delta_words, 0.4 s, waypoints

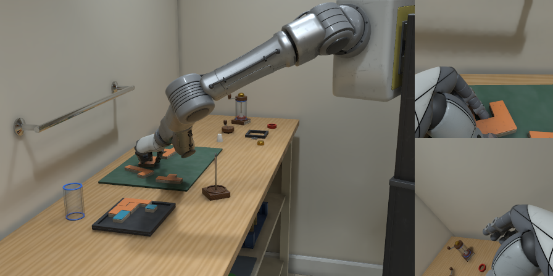R 560 198 2045, -88 47 -3, 2 10 99, 104, tips 9 -10 133, 25 112 135, 7 113 135, -11 113 131. L -203 574 1751, 6 80 60, 100 -3 -7, 11, tips 15 -31 134, 17 -68 136, 7 -48 74, -11 -43 66. Base. Camera 600, 0 27 96, 100 1 0

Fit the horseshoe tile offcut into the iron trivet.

R right 0 tipaway 0 L right 8 up 31 near 39 tipnear 1 cw 1 close 11t501486496i502513496m500500495r500499495 B500500500
